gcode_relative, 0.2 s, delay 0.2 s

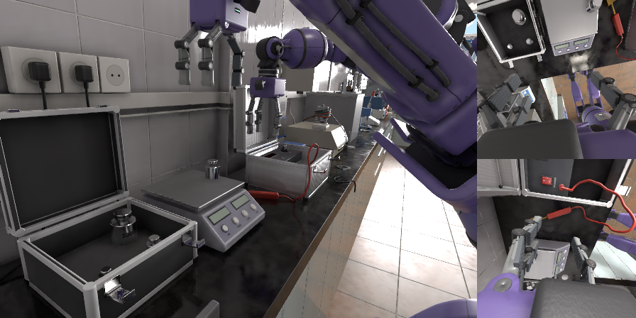R 568 -130 247, 0 0 -100, -100 9 0, 69. L 514 214 383, 0 0 -100, 0 -100 0, 128. Camera 179 680 390, 50 -83 -27, -85 -52 4

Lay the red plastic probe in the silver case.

T1 G91 G1 X0.1 Y0.2 Z-21.0 A-0.1 B0.2 C-8.3 S60.2
T2 G91 G1 X0.0 Y-0.1 Z0.0
